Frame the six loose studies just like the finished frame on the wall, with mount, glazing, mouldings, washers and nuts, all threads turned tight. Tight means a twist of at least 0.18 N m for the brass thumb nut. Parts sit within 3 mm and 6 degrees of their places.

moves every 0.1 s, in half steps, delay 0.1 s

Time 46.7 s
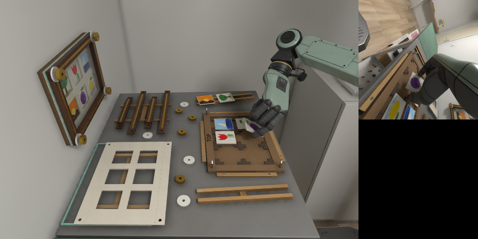C535 R552613404447585499496497400036t519518648i519593650m508553581r486550571e627557365

R501526503498498499500
R503526502
R503518502
R503508499
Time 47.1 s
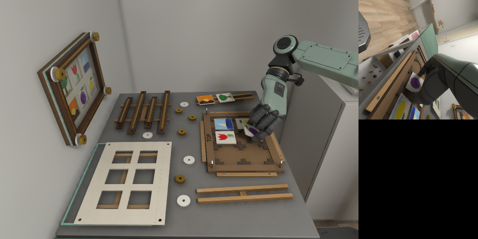C535 R552618405447585498497496400036t519518648i519593650m508553581r486550571e626557366

hold
hold
hold
Rt500502500i500497500
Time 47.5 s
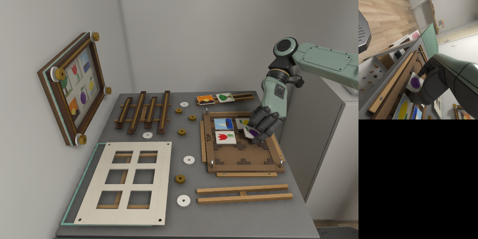C535 R553620405447585498497496400036t519518648i519593650m508553581r486550571e626557366

Rt500499500i500499500
Ri500501500
hold
Rt500499500i500501500
Ri500502500
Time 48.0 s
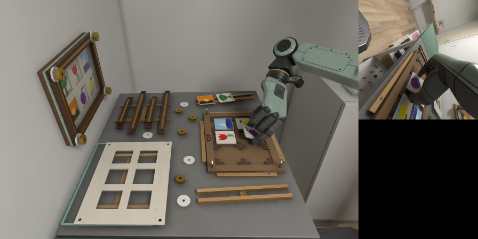C535 R553620405447585498497496400038t519516648i519595650m508553581r486550571e626557366

Rt500496500i500505500
Rm500500502r500500502
Rt500498500m500500505r500499505
Rm500500506r500499506
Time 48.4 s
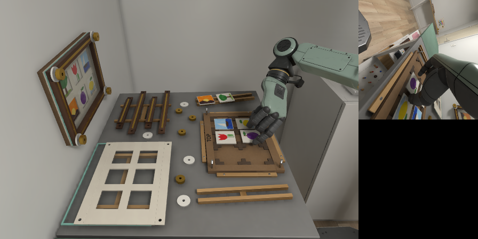C535 R553620405447585498497496400044t519513648i519599650m508552582r486549573e626557366

Rm500500505r500499505
Rm500500503r500500503
Rm500500502
Rr500500501
Rm500500501
R500494500
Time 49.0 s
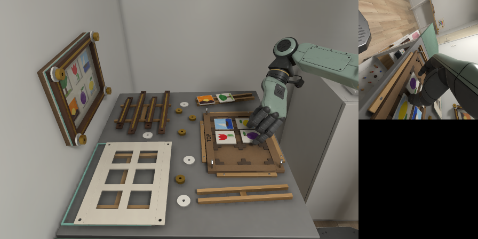C535 R553620405447585498497496400044t519513648i519599650m508552589r486548579e626557366

R500484500
R499472504500508500500
R497460512500522500500
R494462523499536497500
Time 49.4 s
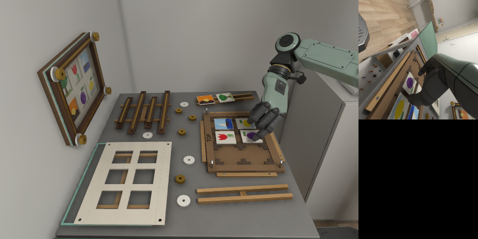C535 R552615406447585500492496400044t519513648i519599650m508552590r486548579e626557365

R490476532499552497500
R489490538499562497500
R488496540499564497500
R488498540501564498500
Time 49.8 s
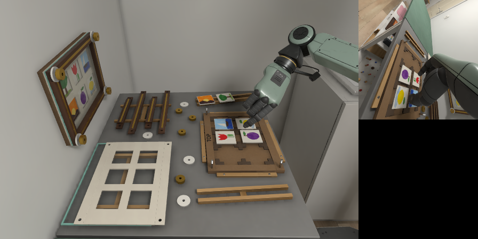C535 R551611414454587520453496412044t519513648i519599650m508552590r486548579e631559359

R488500540500564500500
R487500542500566500500
R485500543501566498500
R487500542501564498500
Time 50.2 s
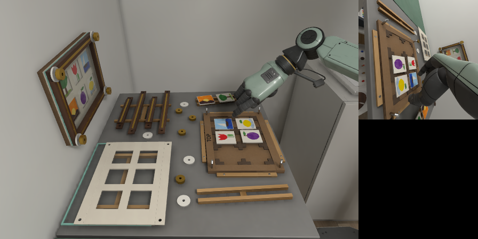C535 R549610424471588538417496445044t519513648i519599650m508552590r486548579e635560352

R488500540500560500500
R487500537500556500500
R488500535500552500500
R487500534500548500500
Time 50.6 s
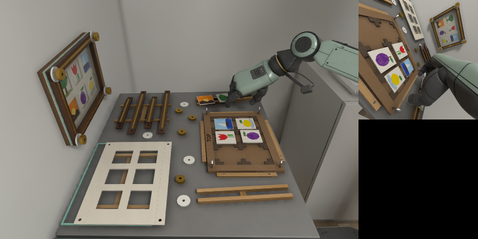C535 R547610433491589546401497487044t519513648i519599650m508552590r486548579e636560349

R488500533500548500500
R489500534500548500500
R488500535500548500500
R488500535498548499500
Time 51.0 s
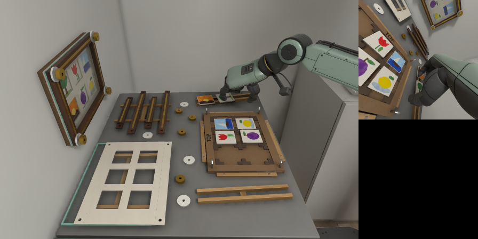C535 R545610441508589544403497524044t519513648i519599650m508552590r486548579e633559352

R488500535498548499500
R487500537500550500500
R487500542500554500500
R487498544500556500500
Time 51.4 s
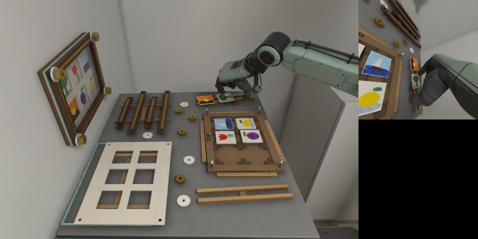C535 R544611448522590538416497554044t519513648i519599650m508552590r486548579e625558358

R486498546500558500500
R488500547499562502500
R489506545499558502500
R489512541500552500500
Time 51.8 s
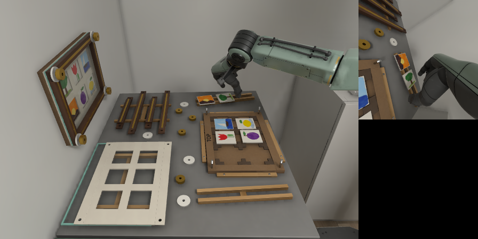C535 R542611458535591524449497586044t519513648i519599650m508552590r486548579e610553368

R492514533500546500500
R494516527500536500500
R497516519500524500500
hold
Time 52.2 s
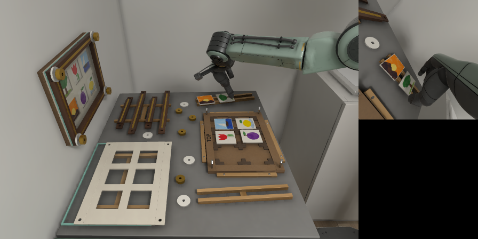C535 R540614465540591509484497599044t519513648i519599650m508552590r486548579e594543379

hold
R501500498500500500500
hold
hold
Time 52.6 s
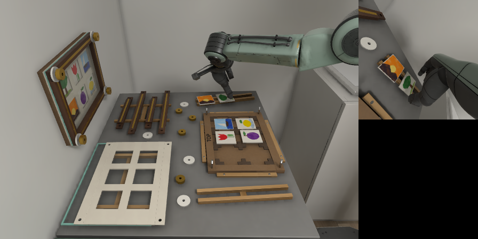C535 R540615466541591508486497599044t519513648i519599650m508552590r486548579e592541381

R498508499
R497518498499500502500
R495526497
R495530497
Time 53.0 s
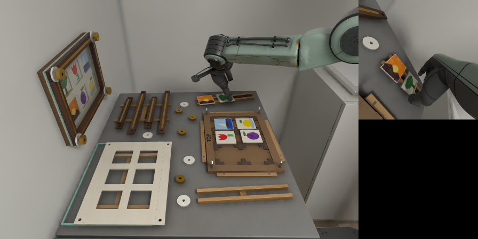C535 R540617466540591508486498599044t519513648i519599650m508552590r486548579e591540382

R494524498
R498514499
R500506500
hold
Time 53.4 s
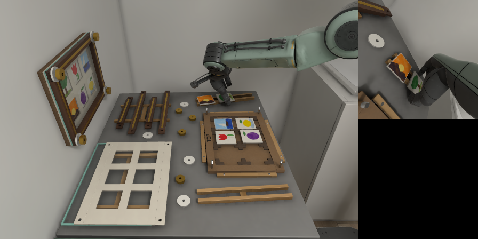C535 R539622465540591508486498599044t519513648i519599650m508552590r486548579e589538383

hold
Rt500502500i500499500
Rt500506500i500496500
hold
Rt500505500i500495500
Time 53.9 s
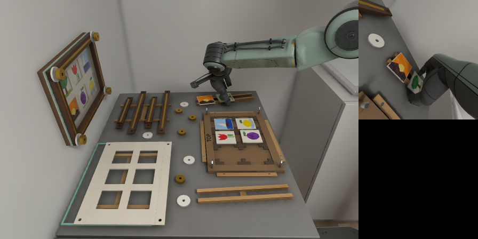C535 R539622465540591508486498599041t519515649i519598650m508552590r486548579e589538383

Rt500504500i500495500
Rt500499500i500499500
Rt501503500i501496500m500500498r500500499
Rt501505499i501495499m500500496r500500496
hold
Rt500506499i500495499m500500496r500500496
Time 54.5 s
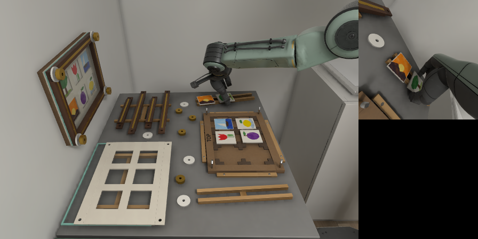C535 R539622465540591508486498599036t520518649i520594650m508552587r486548578e589538383

Rt500506500m500500496r500500497
Rm500500496r500501497
Rm500500497
R500498500
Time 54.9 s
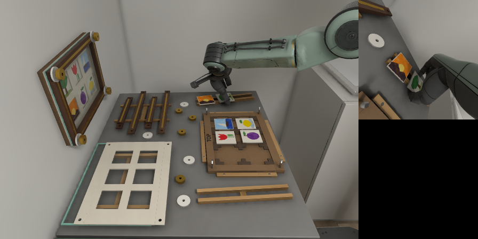C535 R539622465540591508486498599035t520519648i519594650m508552583r486548574e589538383

R501490498r500501499
R499478494
R498464482499500504500
R499454466500502507500
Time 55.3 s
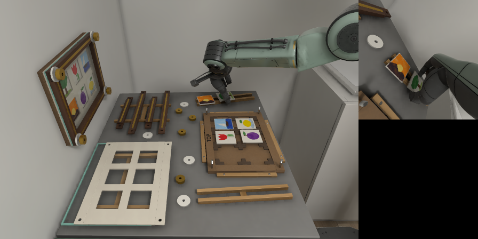C535 R539620465540591508486498599035t520519649i519594650m508552581r486550572e590539382

R500456442499504509500
R497466418498506513500
R495480403497506515500
R495492396496506517500
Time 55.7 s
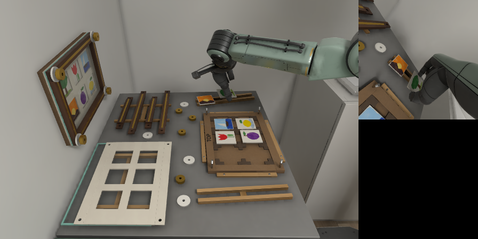C535 R538612455534594507488497599035t520519649i519594650m508552581r486550572e598547372

R494500395498508518500
R495502393497508519500
R495500393497508519500
R495500393498508518500
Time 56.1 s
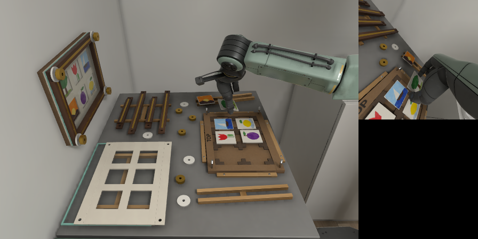C535 R536610430519598504494497600035t520519649i519594650m508552581r486550572e609554360

R495502393498508518500
R495504393498508518500
R494506395498508518500
R494512397498506518500
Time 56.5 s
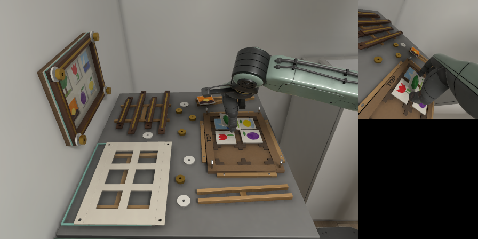C535 R534610406505600503501497600035t520519649i519594650m508552581r486550572e618557351

R497514418497504515500
R499514444496504509500
R498510470
R498506489499500502500
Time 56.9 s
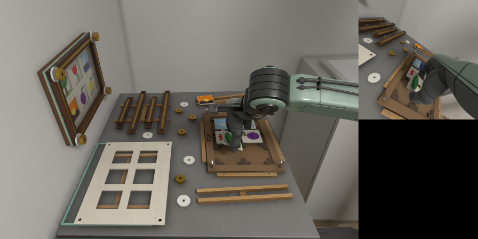C535 R532612388494600503505497600035t520519649i519594650m508552581r486550572e624559347

hold
hold
R498510499
R497520498498502499500
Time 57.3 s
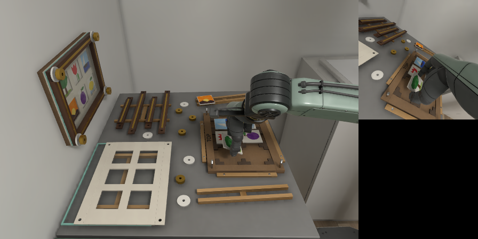C535 R532613387493600503505498600035t520519649i519594650m508552581r486550572e624559347

R498524496
R499524497499500502500
R503518499
R506508499
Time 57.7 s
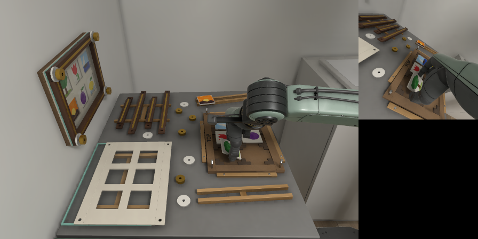C535 R532617386494600502506499600035t520519649i519594650m508552581r486550572e624559347

hold
R500500500
hold
Rt499505499i501494500m500501499
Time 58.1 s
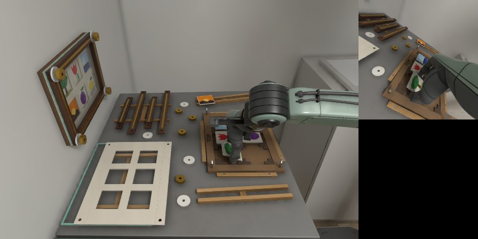C535 R532619386493600502506499600035t520519649i519594650m508552581r486550572e624559347

Rt499504500i501496500
Rt500501500i500499500m500499500
Rt501500500i499500500m500499501
Rt501500500i500501500
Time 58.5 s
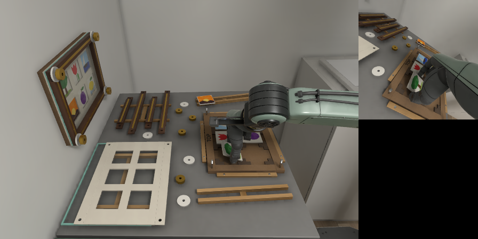C535 R532619386493600502506499600036t519519649i519594650m508553580r486550572e624559347

Rt500499500i500501500
Rt500499500i500501500
Rt500497500i500503500
Rt500496500i500504500
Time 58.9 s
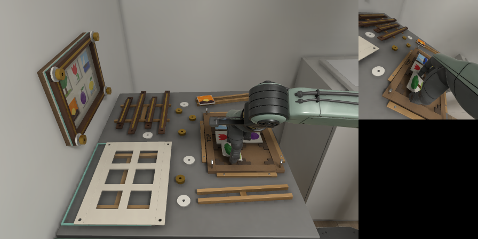C535 R532619386493600502506499600038t519517649i519596650m508552581r486550572e624559347

Ri500502500m500500503r500499503
Rm500500506r500499505
Rt500499500m500500506r500499506
Rm500500505r500499504
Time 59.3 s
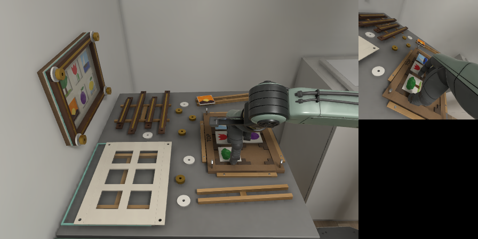C535 R532619386493600502506499600043t520514649i519599650m508552584r486549574e624559347

Rr500500503
Rr500500502
Rm500500501
R500498500
R500490500
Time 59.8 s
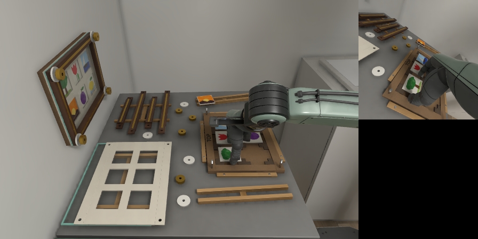C535 R532619386493600502506499600043t520513649i519599650m508552589r486549580e624559347

R499480504
R497468519499498497500
R493460539
R490468565501496496500
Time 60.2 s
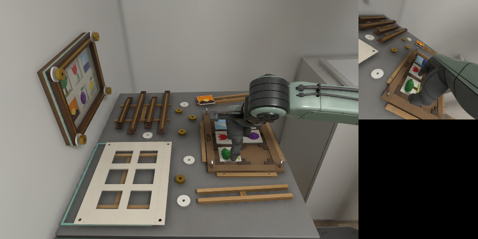C535 R532615388493600501505499600043t520513649i519599650m508552589r487549580e624559347

R486480589501494496500
R482490601501492496500
R483498604502492494500
R485500605503492495500
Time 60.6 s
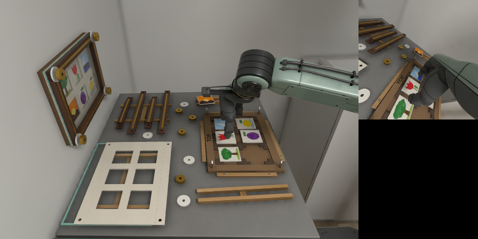C535 R529610406497600501501499600043t520513649i519599650m508552589r486549580e618557351

R485500605503492495500
R483500604503494495500
R483500604503494495500
R483500604503492495500
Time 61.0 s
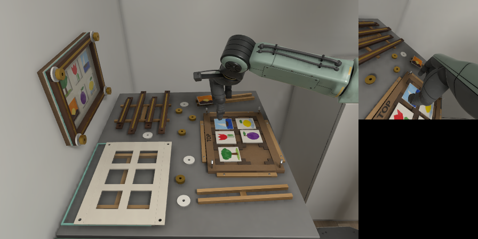C535 R526610429501600501495499600043t520513649i519599650m508552589r486549580e609554361

R483500604502492497500
R484508600502492497500
R485518591502494497500
R489522567504496498500
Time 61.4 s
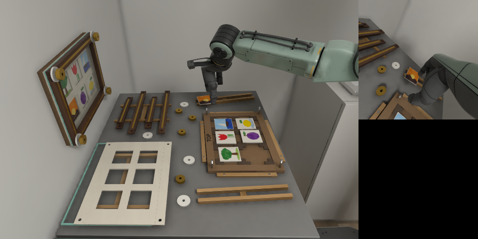C535 R523611452505600502489499599043t520513649i519599650m508552589r486549580e599547373

R494518542504496498500
R498512518
R499504504
hold
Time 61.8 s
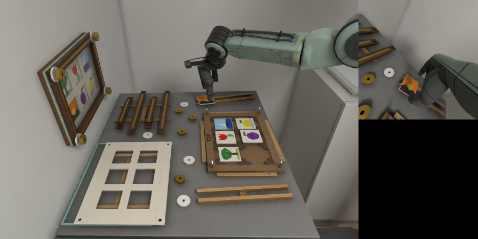C535 R522615463507600503486498599043t520513649i519599650m508552589r486549580e593542381

hold
R497508498
R495518497
R493528496499500502500
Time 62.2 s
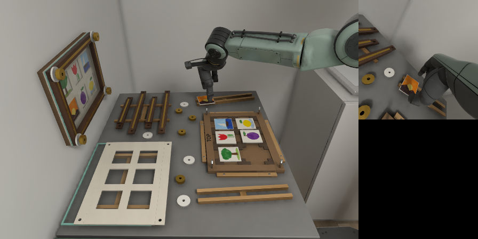C535 R522615463507600504486497599043t520513649i519599650m508552589r486549580e593542380

R493532496
R497524498
R498514499
hold
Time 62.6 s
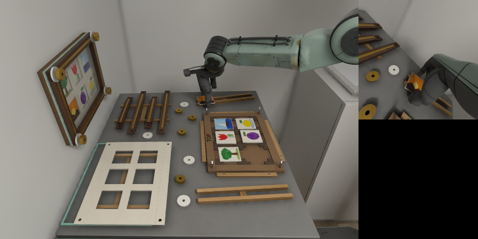C535 R520621462507600503486498599043t520513649i519599650m508552589r486549580e591540382

hold
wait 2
Rt500504500i501496500
Rt500505500i501495500
Rt500505500i500495500
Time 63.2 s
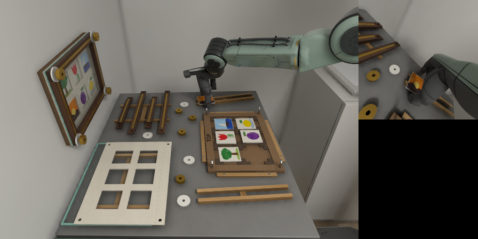C535 R520622462506600503486498599042t520514649i519598650m508552589r486549580e591540382

Rt500504500i500495500
Rt499500500i500499500
Rt500504500i500496500m500500498r500500498
Ri501496500m500500496r500500496
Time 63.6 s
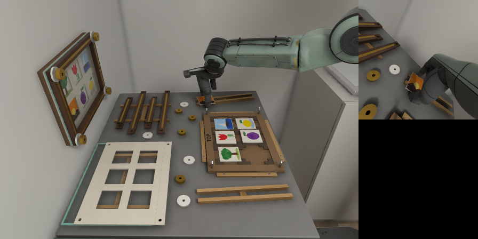C535 R520622462506600503486498599037t519517649i519594650m508552589r486549580e591540382

Rt501506499i501495499
Rt501506499i501495499m500500496r500500496
Rm500500496r500500497
Rm500500496r500501497
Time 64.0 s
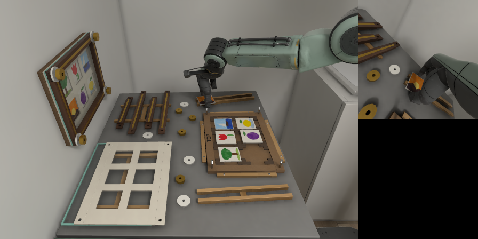C535 R520622462506600503486498599036t520518649i520593650m508552584r487549575e591540382

R500494500r500501498
R501484498
R504472491501496503500m500501499r500501499
R509462480499488504500
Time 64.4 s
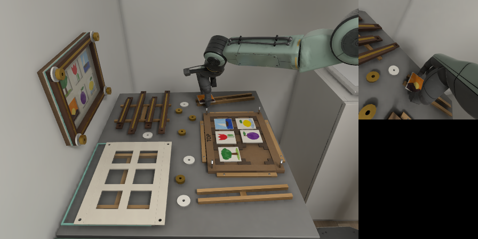C535 R520620462506600504486497599035t520518648i520593650m508552581r486550572e592540381

R513456473499484504500
R518464462498480506500
R524478446496472509500
R530486438495468511500
